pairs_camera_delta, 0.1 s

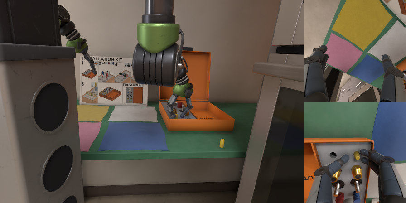R 118 58 812, -17 96 20, -96 -12 -24, 27, tips 0 -23 145, 12 20 146, -12 22 147. L -342 -138 822, -5 96 28, 82 -11 55, 126, tips 0 75 145, 12 -74 147, -12 -74 147. Base. Camera 343, 5 -96 -27

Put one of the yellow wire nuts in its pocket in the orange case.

R: position x=+1 y=-11 z=-3 rotation rx=-0.1 ry=+0.0 rz=+0.1 grip=+3 thumb thumb_x=+0 thumb_y=-4 thumb_z=+1 index index_x=+0 index_y=-1 index_z=+0 middle middle_x=+0 middle_y=-2 middle_z=+0 | L: position x=+0 y=+0 z=+0 | base forward=+0 left=+0 turn_left=+0.0
